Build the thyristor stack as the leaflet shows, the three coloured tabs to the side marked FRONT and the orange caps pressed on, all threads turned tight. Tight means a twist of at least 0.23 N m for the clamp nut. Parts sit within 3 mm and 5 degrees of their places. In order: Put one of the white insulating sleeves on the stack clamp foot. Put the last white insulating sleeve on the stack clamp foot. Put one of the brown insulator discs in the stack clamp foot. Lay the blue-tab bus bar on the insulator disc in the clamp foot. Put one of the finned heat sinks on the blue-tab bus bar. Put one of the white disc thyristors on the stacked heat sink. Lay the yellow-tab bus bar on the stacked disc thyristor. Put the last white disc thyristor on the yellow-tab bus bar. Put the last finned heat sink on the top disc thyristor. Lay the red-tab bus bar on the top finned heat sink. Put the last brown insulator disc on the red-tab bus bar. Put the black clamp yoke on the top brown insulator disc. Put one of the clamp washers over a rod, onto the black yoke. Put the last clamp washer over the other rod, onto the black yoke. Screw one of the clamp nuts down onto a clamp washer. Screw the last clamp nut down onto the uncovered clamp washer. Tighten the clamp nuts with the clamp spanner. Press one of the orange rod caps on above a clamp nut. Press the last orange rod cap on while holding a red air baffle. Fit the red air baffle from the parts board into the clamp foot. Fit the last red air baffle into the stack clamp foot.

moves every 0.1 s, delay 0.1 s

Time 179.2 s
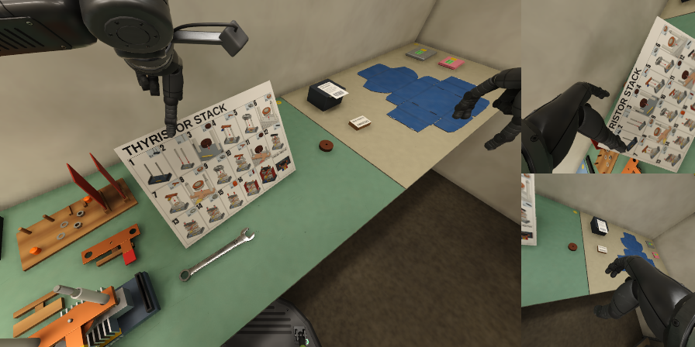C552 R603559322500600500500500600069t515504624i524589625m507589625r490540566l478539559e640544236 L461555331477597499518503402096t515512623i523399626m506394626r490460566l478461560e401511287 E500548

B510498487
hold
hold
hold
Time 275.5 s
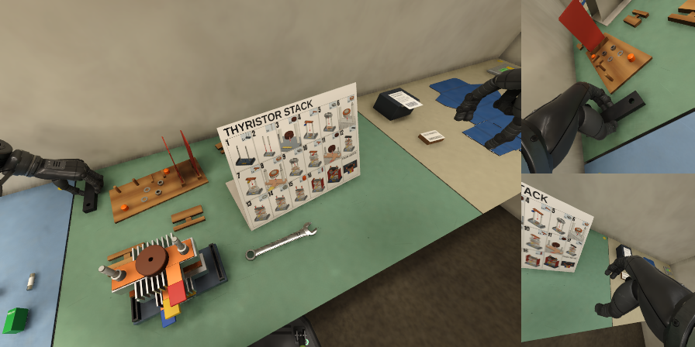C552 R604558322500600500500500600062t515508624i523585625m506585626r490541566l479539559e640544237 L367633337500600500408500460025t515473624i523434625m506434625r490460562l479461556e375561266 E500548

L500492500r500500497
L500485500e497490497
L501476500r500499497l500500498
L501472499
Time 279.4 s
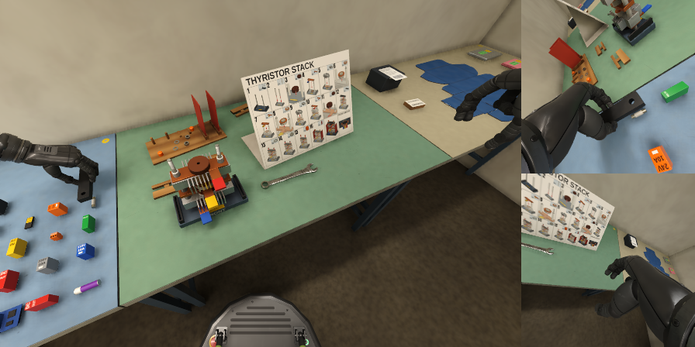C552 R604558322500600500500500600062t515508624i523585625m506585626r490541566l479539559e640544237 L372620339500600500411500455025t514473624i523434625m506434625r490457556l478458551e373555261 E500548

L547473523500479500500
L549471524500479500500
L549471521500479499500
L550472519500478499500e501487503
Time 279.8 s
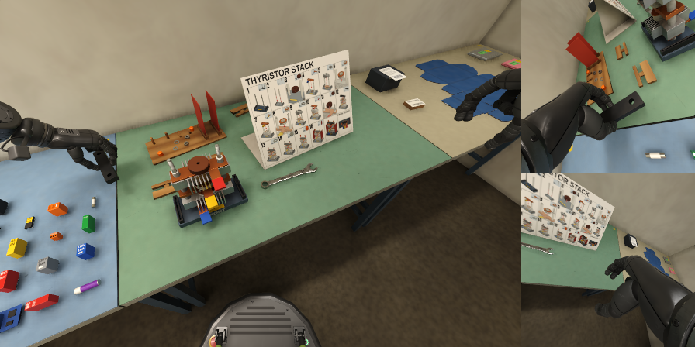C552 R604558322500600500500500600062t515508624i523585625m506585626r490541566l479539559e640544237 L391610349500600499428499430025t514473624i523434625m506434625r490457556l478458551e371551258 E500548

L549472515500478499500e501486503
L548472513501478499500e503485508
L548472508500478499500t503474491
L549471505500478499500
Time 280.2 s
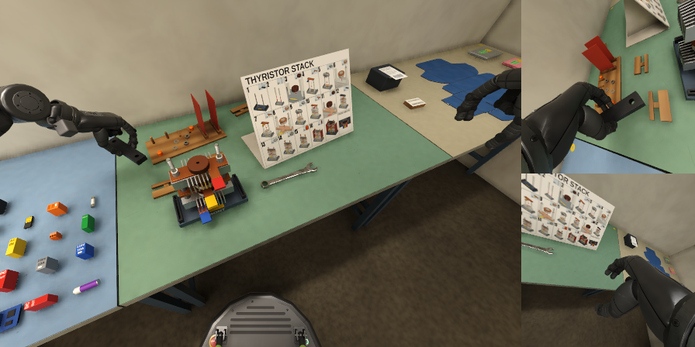C552 R604558322500600500500500600062t515508624i523585625m506585626r490541566l479539559e640544237 L409600354500600500451500413025t514473624i523434625m506434625r490457556l478458551e372545261 E500548

L548472500500478499500
L546472497500478500500
L546472492500477500500
L546472486500477499500
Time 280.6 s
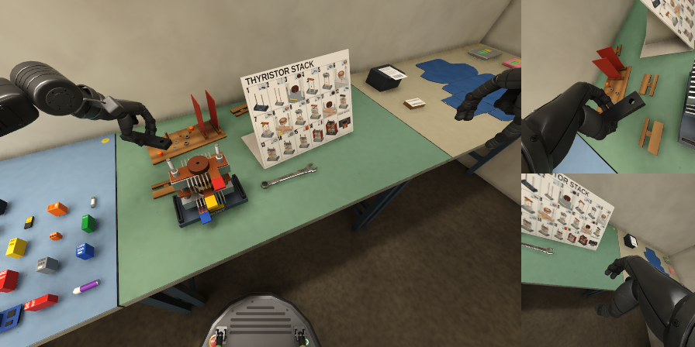C552 R604558322500600500500500600062t515508624i523585625m506585626r490541566l479539559e640544237 L425592354500600500473500404025t515473624i523434625m506434625r490457556l478458551e374542264 E500548

L546472479500477499500
L545471473500478499500e516479520
L544473469499478499500e520476523
L543473466499478499500e525472525
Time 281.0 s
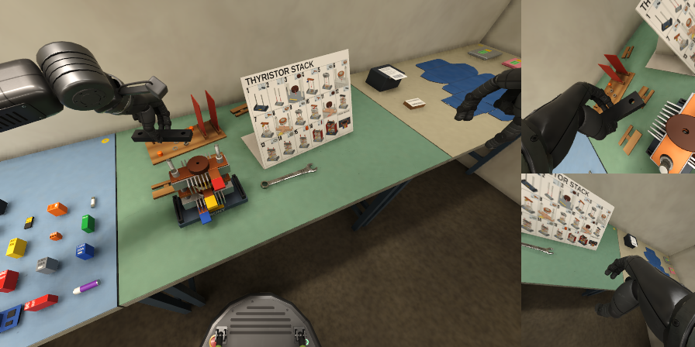C552 R604558322500600500500500600062t515508624i523585625m506585626r490541566l479539559e640544237 L445581344501600500506500400025t515473624i523434625m506434625r490457556l478458551e380534274 E500548

L542474465499479499500
L540475467499480500500
L535481471499482500500
L528489477499485500500
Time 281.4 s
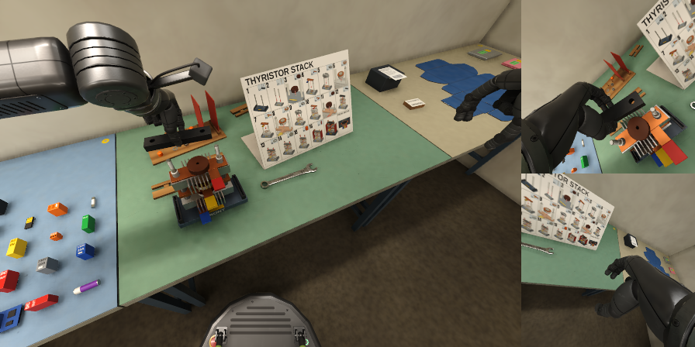C552 R604559322500600500500500600062t515508624i523585625m506585626r490541566l479539559e640544237 L458573333501600501529500404025t515473624i523434625m506434625r490457556l478458551e388526281 E500548

L516499486499491499500
L507506493499496499500
L501506497
hold
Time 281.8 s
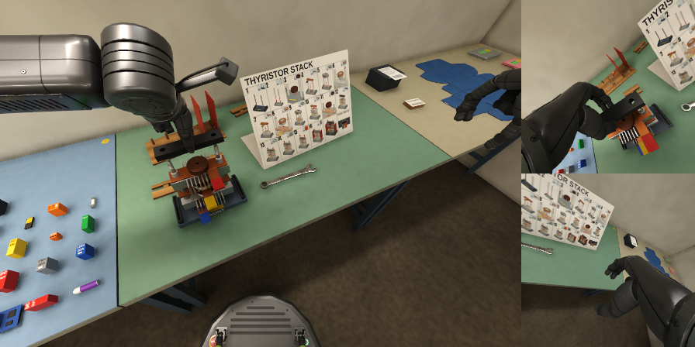C552 R604559322500600500500500600062t515508624i523585625m506585626r490541566l479539559e639544237 L464574329502600500540500408025t515473624i523434625m506434625r490457556l478458551e395522287 E500548

hold
hold
hold
hold
hold
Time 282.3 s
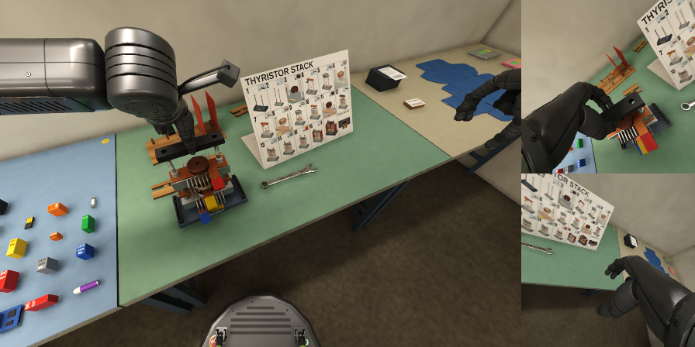C552 R604559322500600500500500600062t515508624i523585625m506585626r490541566l479539559e640544237 L465574328502600500540499408025t515473624i523434625m506434625r490457556l478458551e396522288 E500548

hold
L498498499
L497498499
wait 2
L499498499
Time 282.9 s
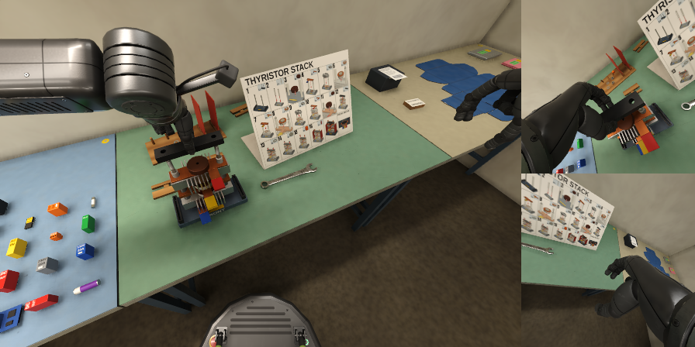C552 R604559322500600500500500600062t515508624i523585625m506585626r490541566l479539559e640544237 L464574328502600500540499408025t515473624i523434625m506434625r490457556l478458551e395523287 E500548

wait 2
L499502499500498501500
L500507500500497502500
L500510500
L500508500500499501500
L498507499
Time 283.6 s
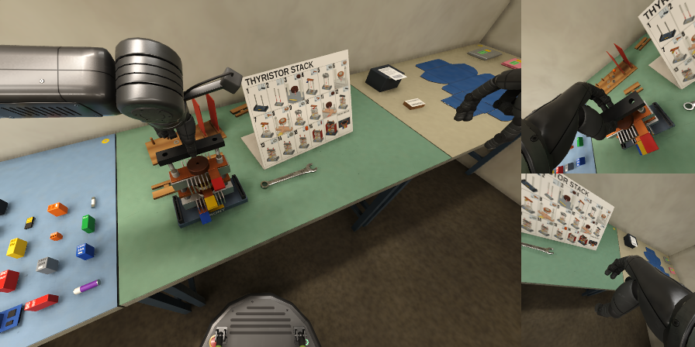C552 R604559322500600500500500600062t515508624i523585625m506585626r490541566l479539559e640544237 L464577329500600500542500409025t515473624i523434625m506434625r490457556l478458551e397523289 E500548

L498506499
L498504499
L499500499
hold
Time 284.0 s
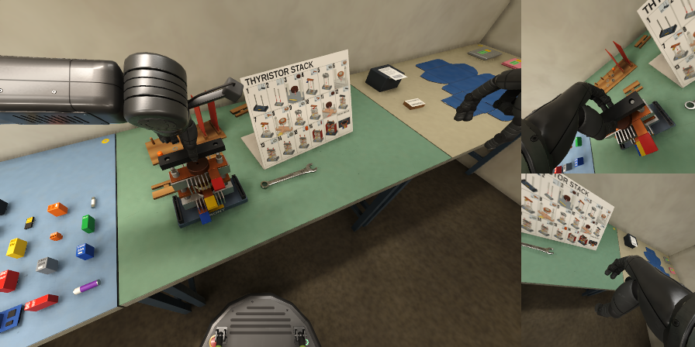C552 R604559322500600500500500600062t515508624i523585625m506585626r490541566l479539559e640544237 L464580329500600500542500409025t515473624i523434625m506434625r490457556l478458551e397525290 E500548

hold
hold
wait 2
L499504499e500499500
L499510499e502503502
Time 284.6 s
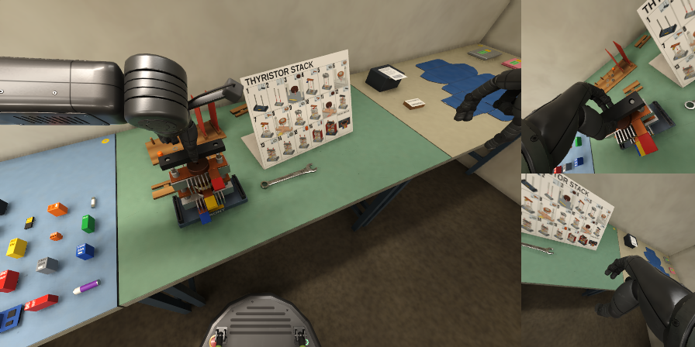C552 R604559322500600500500500600062t515508624i523585625m506585626r490541566l479539559e640544237 L464580329500600500542500409025t515473624i523434625m506434625r490457556l478458551e397525290 E500548

L499512499500500501500e502504503
L499510499e502504503
L499508499e501503502
L500505499
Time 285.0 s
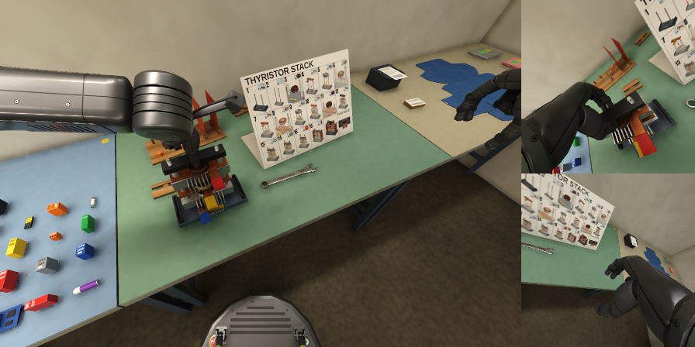C552 R604558322500600500500500600062t515508624i523585625m506585626r490541566l479539559e640544236 L464585328499600500542500409025t515473624i523434625m506434625r490457556l478458551e398527291 E500548

L499503499
L499500499
hold
hold
hold
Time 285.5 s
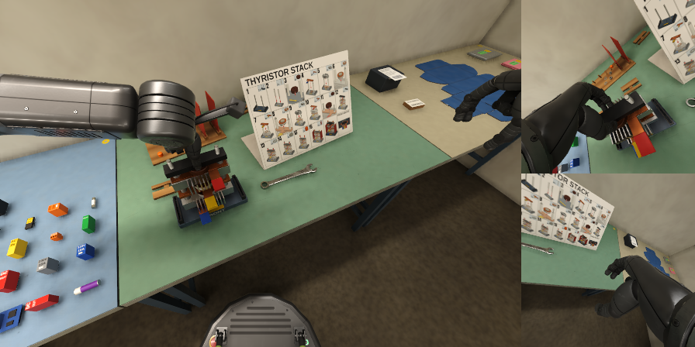C552 R604559322500600500500500600062t515508624i523585625m506585626r490541566l479539559e640544237 L464587329499600500542500409025t515473624i523434625m506434625r490457556l478458551e398528291 E500548

Lt504473490i499512496
hold
hold
L499499499t501486496i499507498m500507497
Lt499500500i499500500m500501500
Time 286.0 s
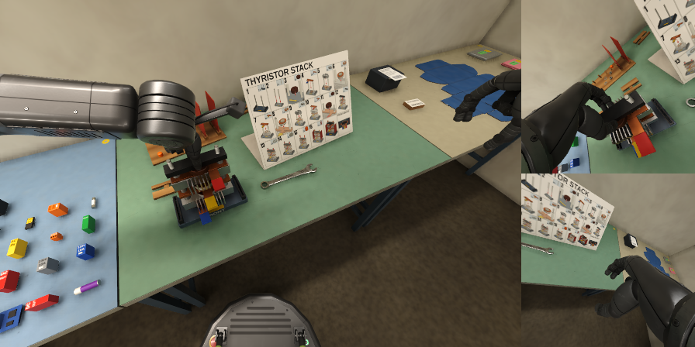C552 R604559322500600500500500600062t515508624i523585625m506585626r490541566l479539559e640544236 L464587329499600500542500409025t516473624i524433625m506434625r490457556l478458551e398528291 E500548

Lt499501500i500499500m500499500
Lt500502500i500499500m500498500
Lt500501500i500498500m500498500
Lt500502500i500497500m500498500
Lt500507500i500493500m500494500r500502504l500501503
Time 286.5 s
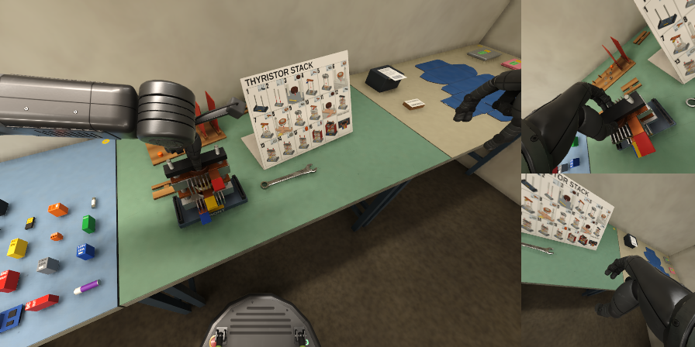C552 R604559322500600500500500600062t515508624i523585625m506585626r490541566l479539559e640544237 L464587329499600500542500409030t515476624i524431625m506431625r490457556l478458551e398528291 E500548

Lt500506500m500494500r500501503
Li500496500r500502507l501502506
hold
L499494500r500500504l500500503
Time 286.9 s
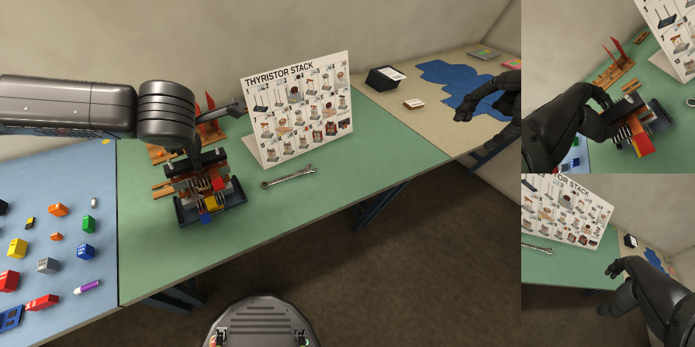C552 R604559322500600500500500600062t515508624i523585625m506585626r490541566l479539559e640544237 L464587329499600500542500409042t515482624i524425625m506425625r490459561l478460555e398528291 E500548

L499484500r500500502l500500502
L499475500r500500502l500500502
L499470499
L499472499r500500502
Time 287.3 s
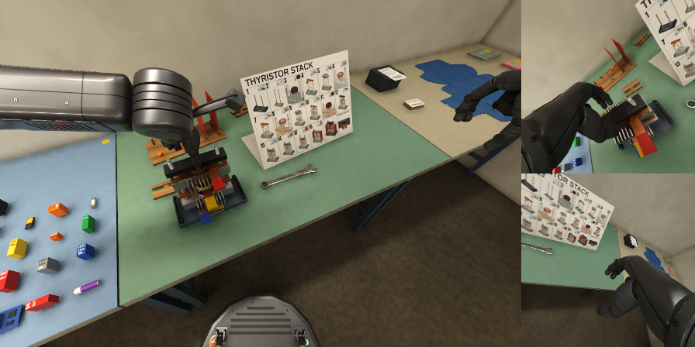C552 R604559322500600500500500600062t515508624i523585625m506585626r490541566l479539559e640544237 L464582329499600500542500409042t515482624i524425625m506425625r490459564l478461558e398525290 E500548

L499479499r500501501
L499487500
hold
hold
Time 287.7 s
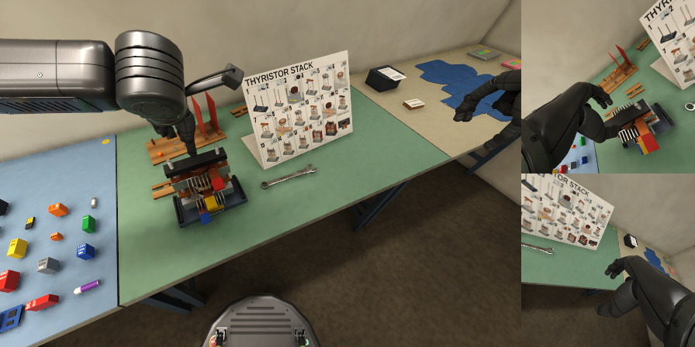C552 R604559322500600500500500600062t515508624i523585625m506585626r490541566l479539559e640544237 L464574329499600500542500409042t515482624i524425625m506425625r490460566l478461559e398522289 E500548

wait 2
Lt500503501i499495501m500504498
Lt500512502i497485502m499518487
Lt500521501i495479501m499530468
Lt501525498i495476498m500526458
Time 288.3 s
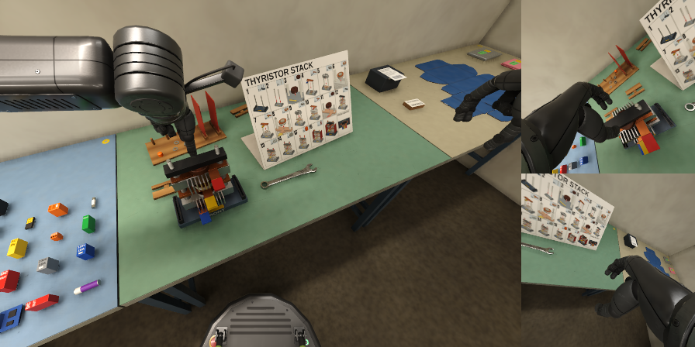C552 R604559322500600500500500600062t515508624i523585625m506585626r490541566l479539559e640544237 L464574329499600500542500409046t515486625i523419626m506431622r490460566l478461559e398522289 E500548

Lt500519497i494483497m501514463
Lm501503484
Lt500505499m500501493
Lm500500496
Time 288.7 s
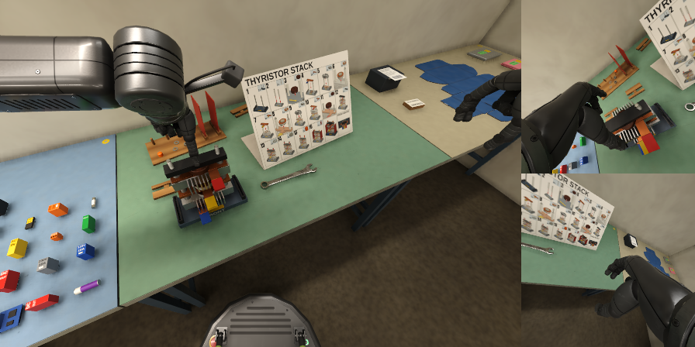C552 R604559322500600500500500600062t515508624i523585625m506585626r490541566l479539559e640544237 L464574329499600500542500409070t515511623i516396624m506457578r490460566l478461559e398522289 E500548

hold
B501499501
B507495508
B518487521
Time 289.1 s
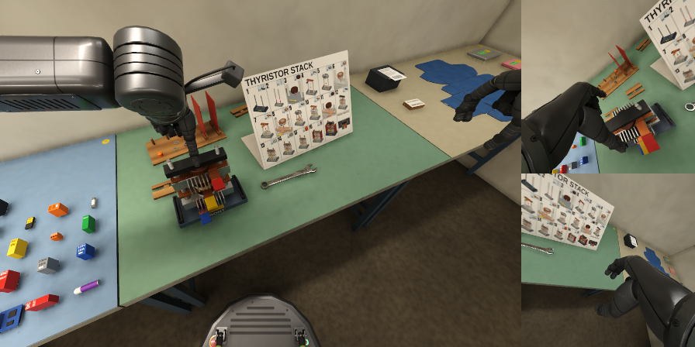C552 R604559322500600500500500600062t515508624i523585625m506585626r490541566l479539559e640545238 L464574329499600500542500409071t515512623i515396624m506457574r490460566l478461559e398522289 E500548

L500500502 B531478536
B541471548
B548467555
B548466555
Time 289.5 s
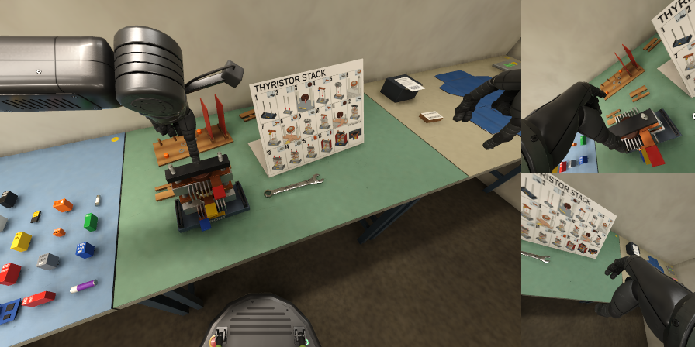C552 R604559323500600501500499600062t515508624i523585625m506585626r490541566l479539559e642544244 L464574329499600500542500409071t515512623i515396624m506457574r490460566l478461559e399522291 E500548

B544469551
B537474544
B525483530
B512492515
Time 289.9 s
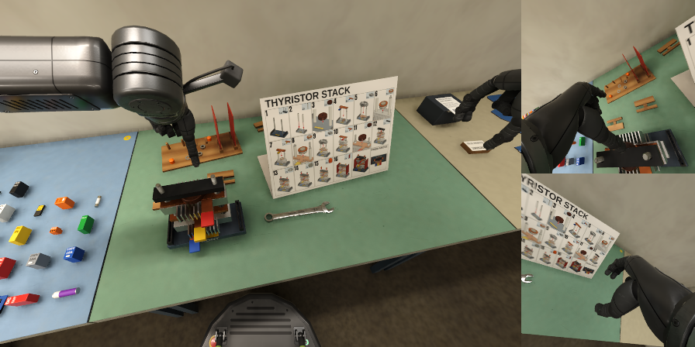C552 R603559322500600500500500600062t515508624i523585625m506585626r490541566l479539559e639544238 L463574328499600499542500409071t515512623i515396624m506457574r490460566l478461559e396522287 E500548

hold
hold
hold
hold
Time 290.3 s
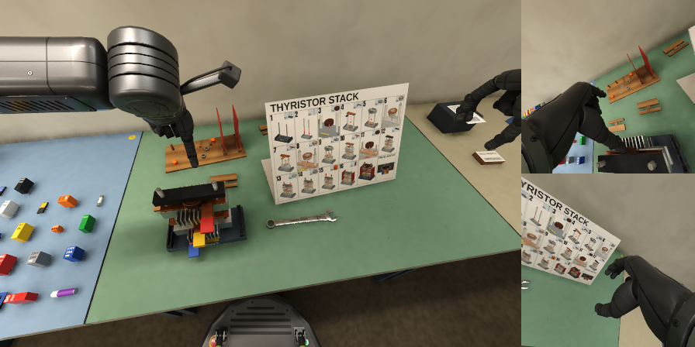C552 R603558322500600501500499600062t515508624i523585625m506585626r490541566l479539559e640544236 L464573328499600500542500409071t515512623i515396624m506457574r490460566l478461559e397522288 E500548

hold
hold
hold
hold
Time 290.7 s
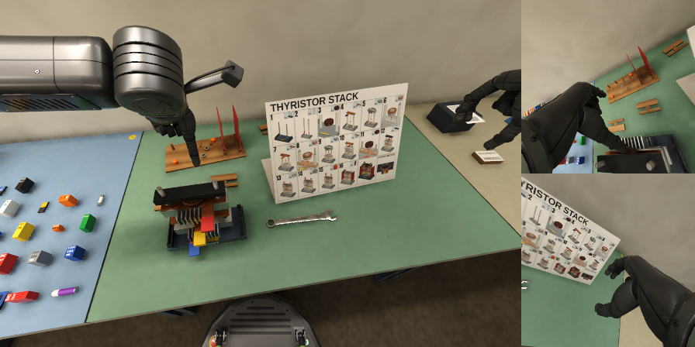C552 R604559322500600500500500600062t515508624i523585625m506585626r490541566l479539559e639544236 L464574329499600500542500409071t515512623i515396624m506457574r490460566l478461559e397522289 E500548

L495506506500505500500t500498501i500502501
L492514516500511500500t500493501i500507501
L488522525500517500500t500489501i500512501
L486524529500520499500t500486501i500513498
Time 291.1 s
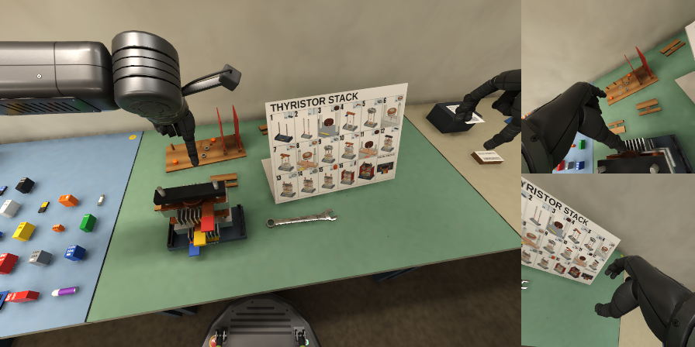C552 R604559322500600500500500600062t515508624i523585625m506585626r490541566l479539559e639544237 L463576331499600499536500407068t515511623i515399625m506457574r490460566l478461559e395524288 E500548

R499499500 L485526530500522499500i500511493
L485526531501522499500i500512485
L486527531501522500500t500499497i501511484
L486527531501522500500t500496493i501510489e490516493
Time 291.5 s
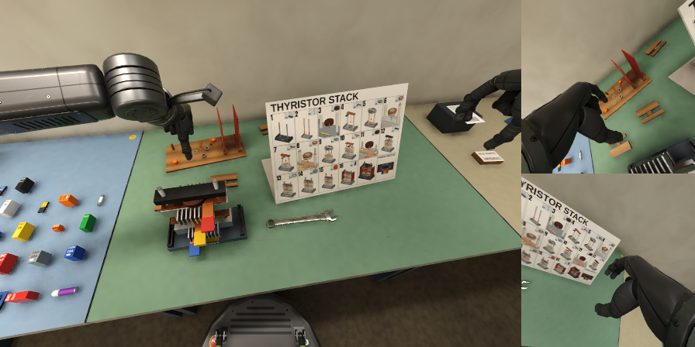C552 R604559322500600500500500600062t515508624i523585625m506585626r490541566l479539559e640544237 L458586342499600499510499401045t515496625i515416619m506457574r490460566l478461559e389533284 E500548

L486527531500522499500t500490486i501510496e493513495
L485526531501522499500t500489483i500503499
L485527531501522499500t501489487i501505500
L485527531501522499500t501490494
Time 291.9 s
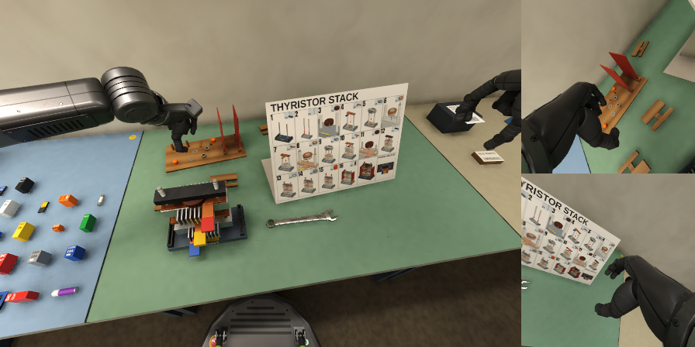C552 R604559322500600500500500600062t515508624i523585625m506585626r490541566l479539559e640544237 L453596354499600499482499402030t516487613i517428608m506457574r490460566l478461559e386538283 E500548

L486527531500522499500t500498501i500503500
L486526531500522500500t500496499i501507498m500500498r500500498l501500499
L486526532501522500500i499500500m500500501r500500501l500500501
L486526531501521500500t501497498i500499500m500500501r500500501
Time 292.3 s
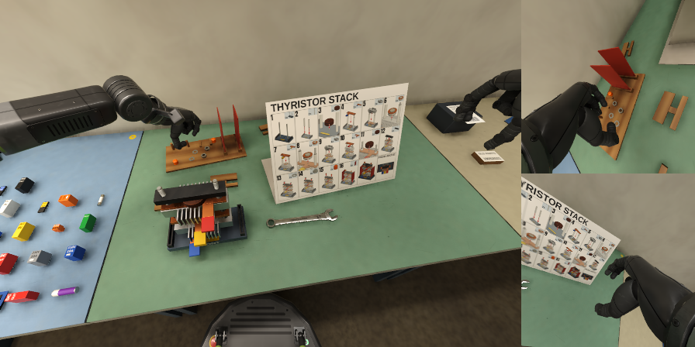C552 R604559322500600500500500600062t515508624i523585625m506585626r490541566l479539559e640544237 L448607366499600499454499411021t516480608i517432607m506457574r490460565l479461559e388545285 E500548

L486527531501521500500t501498500
L486527529501521500500
L489528523501518500500
L492528516501513500500
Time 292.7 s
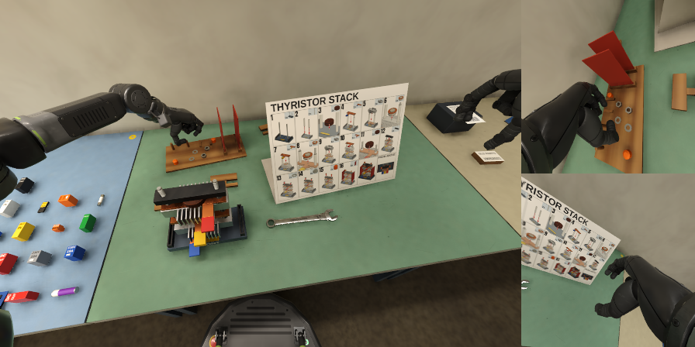C552 R604559322500600500500500600062t515508624i523585625m506585626r490541566l479539559e640544236 L443617378500600499432499427018t517476606i517431607m506457574r490460566l478461560e396555292 E500548

L495522508
L497515503
L498507499
L499502499500501500500
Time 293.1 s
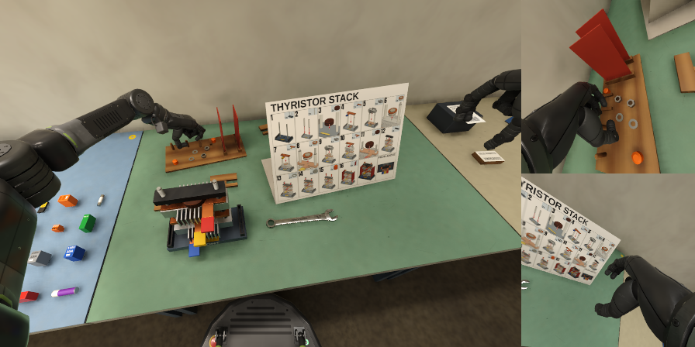C552 R604559322500600500500500600062t515508624i523585625m506585626r490541566l479539559e640544236 L441627382500600500424500435018t517476607i517431608m506457574r490460566l478461560e402563296 E500548

hold
hold
L500499499
hold
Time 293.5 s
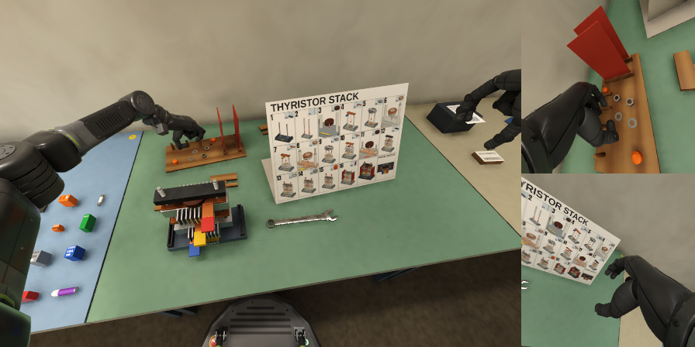C552 R604559322500600500500500600062t515508624i523585625m506585626r490541566l479539559e640544236 L441627383500600499423499436018t517476607i517431607m506457574r490460566l478461560e403563296 E500548

hold
hold
hold
L499508499
L499516498501500499500e502506500
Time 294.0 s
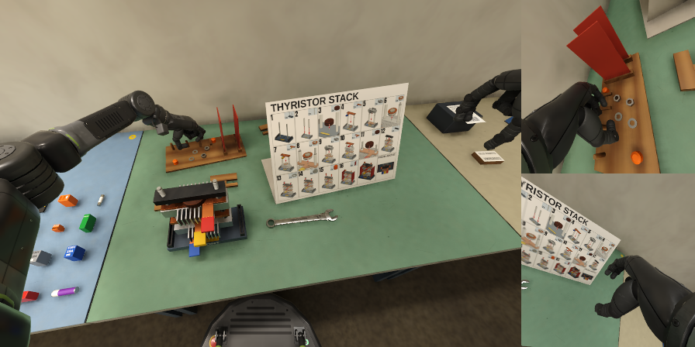C552 R604559322500600500500500600062t515508624i523585625m506585626r490541566l479539559e640544236 L441628383500600500423499436018t517476607i517431607m506457574r490460566l478461560e403563296 E500548

L499522498
L499519499
L499516498
L500511499
